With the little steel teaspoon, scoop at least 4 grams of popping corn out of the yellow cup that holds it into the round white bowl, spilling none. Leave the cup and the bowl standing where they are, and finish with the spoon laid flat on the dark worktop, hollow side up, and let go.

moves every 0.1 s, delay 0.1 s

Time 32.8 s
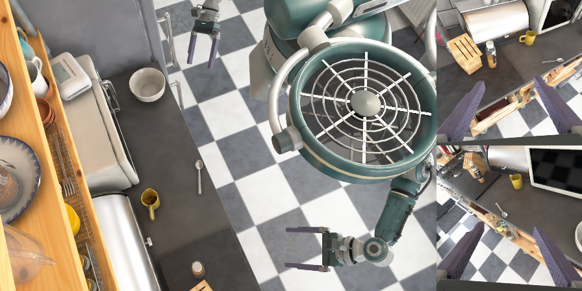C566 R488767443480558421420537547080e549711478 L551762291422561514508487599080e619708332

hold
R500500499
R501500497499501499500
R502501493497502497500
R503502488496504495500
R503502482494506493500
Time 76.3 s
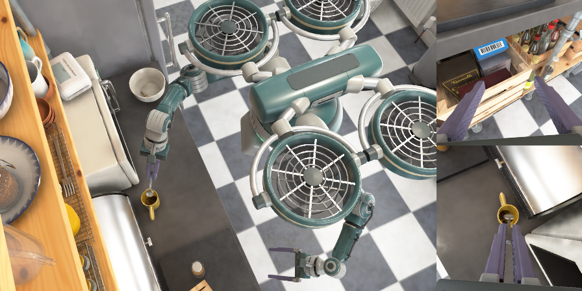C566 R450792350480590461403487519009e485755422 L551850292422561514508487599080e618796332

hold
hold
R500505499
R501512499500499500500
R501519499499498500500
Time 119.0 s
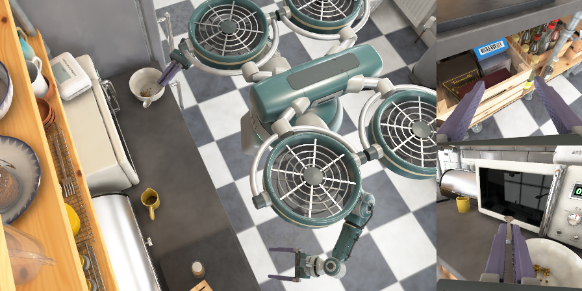C566 R450801444443513419418502558008e539785491 L551850292422561514507487599080e618796332

R500502447499491502500e481506494
R499501446501491501500
R500499446503491500500
R499496445505491499500
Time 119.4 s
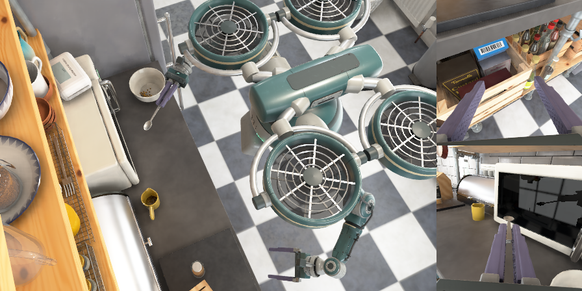C566 R450802423454509412412501547008e531788487 L551850292422561514507487599080e618796332

R499494443507491498500
R499492444510492497500
R499491446512493496500e456479489
R498489449513493496500e459487480
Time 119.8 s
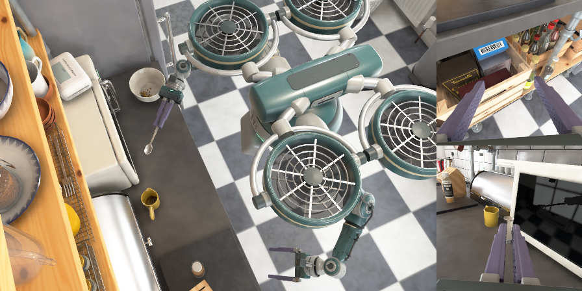C566 R450800399466518408406500535008e517784485 L551850292422561514507487599080e618796332

R498488449514493496500e459493469
R498489450517495495500e458492461
R497490456519497495500
R496491464520498496500
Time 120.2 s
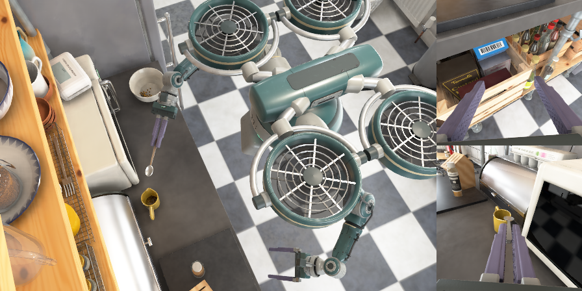C566 R450796378476538411403500525008e500780474 L551850292422561514508487599080e618796332

R497492472520499496500
R498494477520501497500
R498496480520501497500
R498497480520501497500
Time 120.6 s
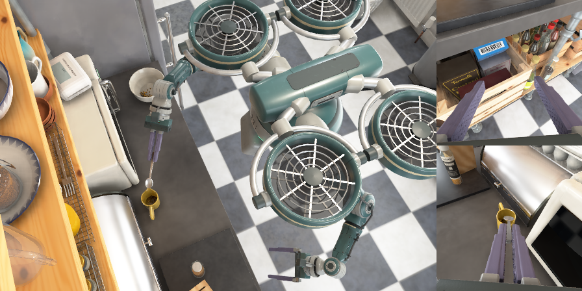C566 R449793365481562424403498523008e488773456 L551850292422561514507487599080e618796332

R498497480520501497500
R498498479520501498500
R498499480518501498500
R499500482515501498500
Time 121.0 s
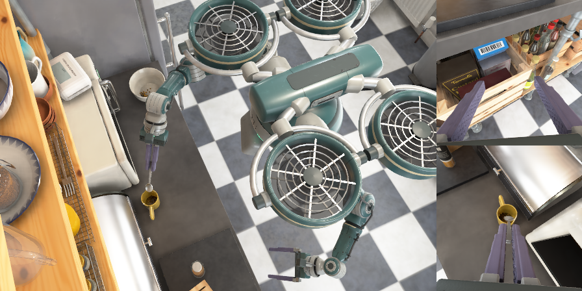C566 R448792357483582445403495524008e483762436 L551850292422561514507487599080e618796332

R499501488511501499500
R499501492507500499500
R499501496504500500500
hold
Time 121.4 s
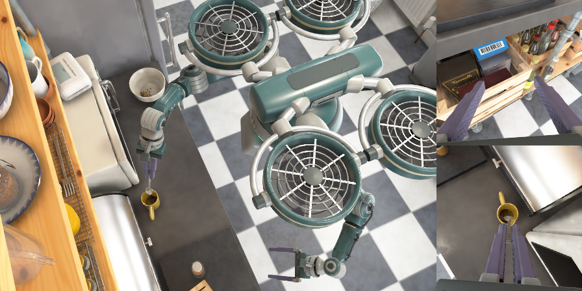C566 R448792351485591461403494523009e486753420 L551850292422561514508487599080e618796332

hold
hold
R501501500500499501500
R502502498502497502500
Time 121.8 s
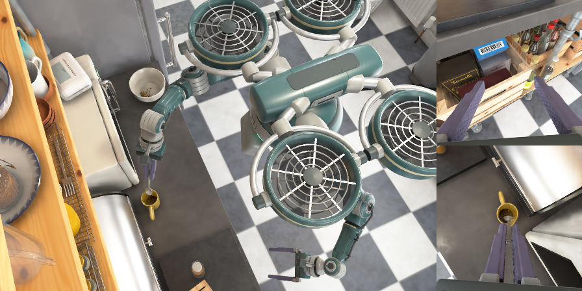C566 R448792351484591462403493523009e486753420 L551850292422561514508487599080e618796332

R503504496505494504500
R504506495507492507500
R505509494508490509500
R506511493509488511500
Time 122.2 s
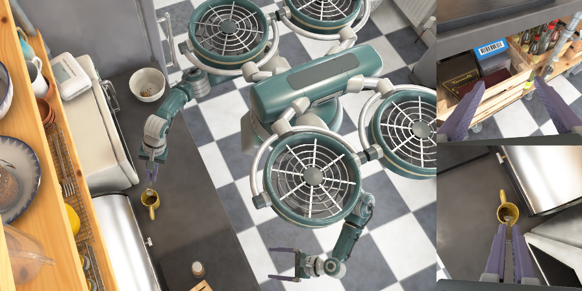C566 R449794350480592467402484514009e487753417 L551850292422561514508487599080e618796332

R507512492510487511500
R508512493511487511500
R508513494511488511500
R508513494511487511500
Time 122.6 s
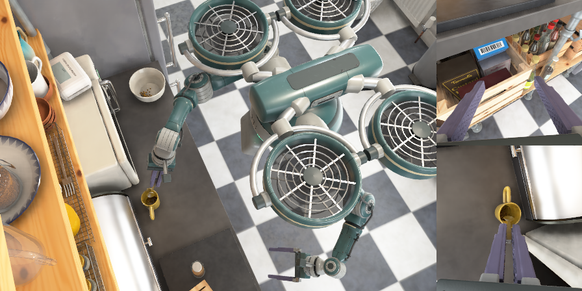C566 R452799347471593476405469493009e489754413 L551850292422561514508487599080e618796332

R506513495510486508500
R503512497511486505500
R499511499511485502500
R498510499511485500500
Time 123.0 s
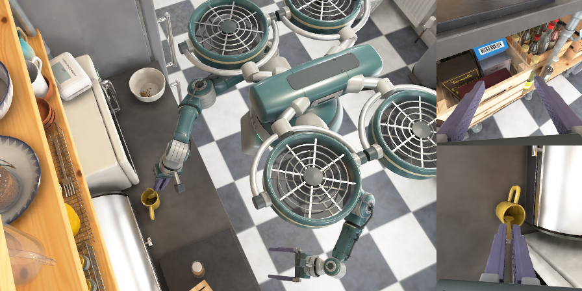C566 R454804345465592483412462470009e491755409 L551850292422561514508487599080e618796332

R498508499509488499500
R499507499507491499500
R499507500504494500500
R499508500
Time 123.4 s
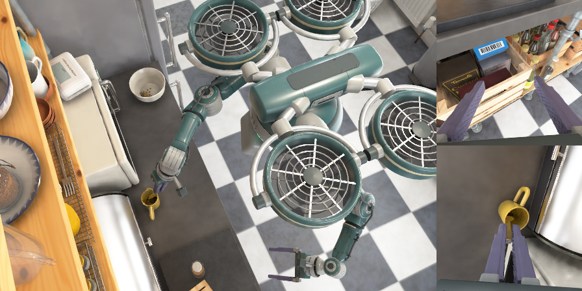C566 R453808345469594489419468451009e497754401 L551850292422561514508487599080e618796332

R499505500498500498500
R499502500495501496500
R498499501492503494500
R498498501491504492500
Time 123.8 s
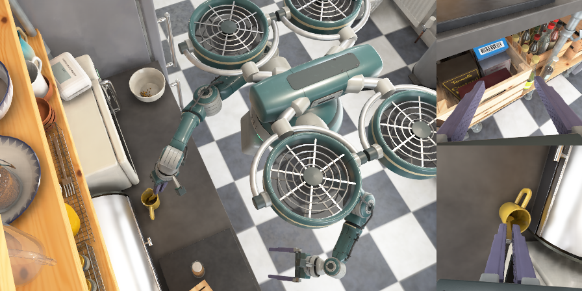C566 R453809345472595486418468453009e496755402 L551850292422561514508487599080e618796332

R497498502489507490500
R495498503489510489500
R494499504489512489500
R495500504489512489500
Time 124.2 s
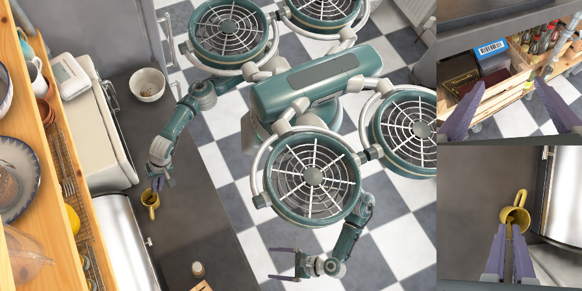C566 R451808346483595474409475467009e492756408 L551850292422561514508487599080e618796332

R496501504489512490500
R497501504488512491500
R497502504487512494500
R497504505486510496500
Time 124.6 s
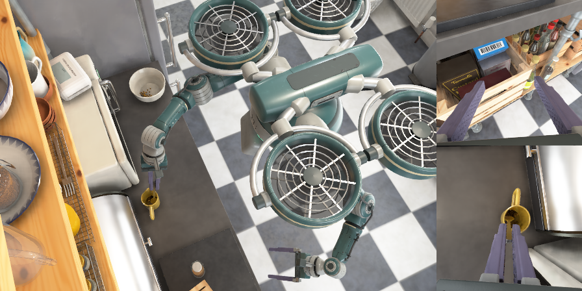C566 R450809348490591459402484489009e487760418 L551850292422561514508487599080e618796332

R496505506485505496500
R493505505485499495500
R492504504488496495500
R494503503491497496500
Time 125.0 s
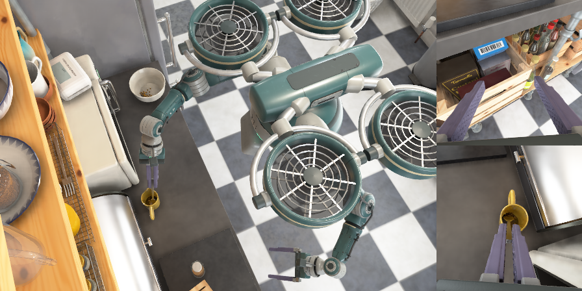C566 R448811350494583444401489494009e485766426 L551850292422561514508487599080e618796332

R497501503494498498500
R498500504495499499500
R499498504494500499500
R500497505493501499500
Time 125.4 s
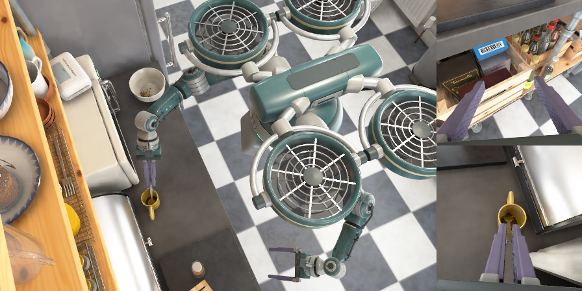C566 R446811351498578437401491493009e485768429 L551850292422561514508487599080e618796332

R501496506490503499500
R501497508488505498500
R501499509486507498500
R501499509485507498500
